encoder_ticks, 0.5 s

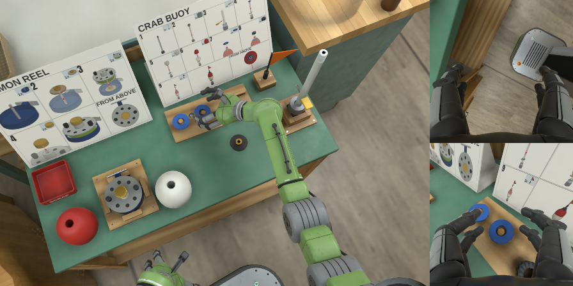R joints 15 18 30 43 69 -71 44, 735 -202 63, 66 50 -56, 61 -80 -1, 69, tips 18 -43 147, 18 42 147, -18 43 147, -18 -43 146. L joints -15 -43 51 110 128 144 162, 325 110 56, 8 -11 -99, -92 -38 -4, 126, tips 18 74 147, 18 -74 147, -18 -74 147, -18 74 147. Torso joints 696. Camera 281 -1 1157, 28 -16 -95, -48 -87 0
2218,2250,2392,2539,2828,1240,2552,69,18,-43,147,18,42,147,-18,43,147,-18,-43,146,1878,1556,2624,3299,3509,3684,3896,126,18,74,147,18,-74,147,-18,-74,147,-18,74,147,696

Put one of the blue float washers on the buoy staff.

2214,2276,2353,2512,2832,1278,2507,70,18,-43,147,18,43,147,-18,42,147,-18,-42,147,1878,1555,2624,3300,3509,3684,3896,126,18,74,147,18,-74,147,-18,-74,147,-18,74,147,696
